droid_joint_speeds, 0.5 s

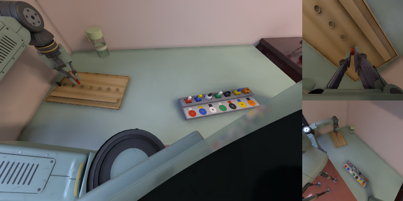R joints -66 105 77 95 73 101 133, 712 140 68, 0 0 -100, -25 97 0, 9. Torso joints 603. Base. Head -27 57. Camera 218 -31 428, 48 -24 -84, -45 -89 0

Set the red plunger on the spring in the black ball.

[0.00, 0.17, -0.17, 0.21, -0.24, 0.04, -0.55, 1.00, 0.000, 0.000, 0.000, 0.000, 0.00, 0.00]
